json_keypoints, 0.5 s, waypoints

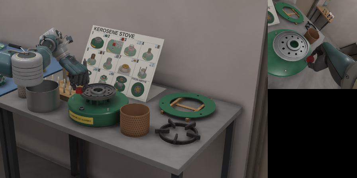R 404 -435 151, 0 0 -100, 22 -98 0, 14, tips 15 27 124, 16 66 126, 6 45 62, -10 43 56, -22 42 51. Base. Camera -741 -1520 840, 75 53 -40, 58 -81 1
{"arm": {"points": [403.8, -434.7, 271.4, 400.1, -418.9, 151.3, 407.4, -451.6, 151.5], "thumb": [15.0, 27.2, 124.2], "index": [15.6, 66.0, 125.6], "middle": [6.3, 45.3, 62.4], "ring": [-10.0, 43.1, 55.6], "little": [-22.0, 42.3, 50.6]}, "base": [0.0, 0.0, 0.000]}

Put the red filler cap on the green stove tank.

{"arm": {"points": [394.0, -450.1, 233.2, 392.2, -440.7, 113.1, 395.4, -460.5, 113.2], "thumb": [16.1, 39.4, 121.2], "index": [17.1, 54.2, 122.4], "middle": [6.3, 45.0, 62.7], "ring": [-10.1, 43.4, 55.4], "little": [-21.4, 41.8, 51.0]}, "base": [0.0, -0.2, 0.000]}
